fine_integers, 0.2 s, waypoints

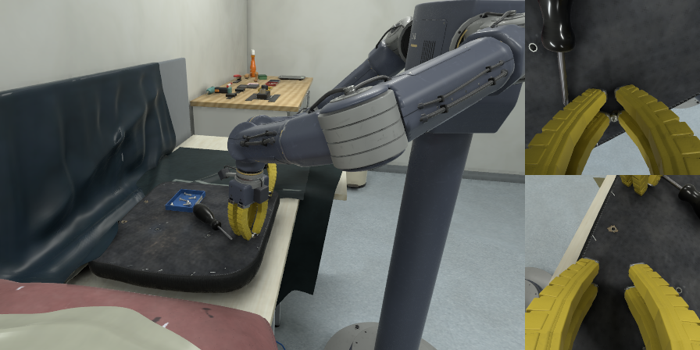R 521 3 95, 1 77 -64, 100 1 2, 31. L 558 194 80, 4 -3 -100, -65 -76 0, 8. Camera 548 957 563, -3 -92 -39, -100 3 1
52103,290,9518,-16857,-17214,-8172,3054,55790,19446,7960,29300,-10852,757,829

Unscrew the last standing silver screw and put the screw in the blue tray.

52076,286,8939,-16907,-17152,-8069,2989,55908,20262,7560,31269,-2633,800,720
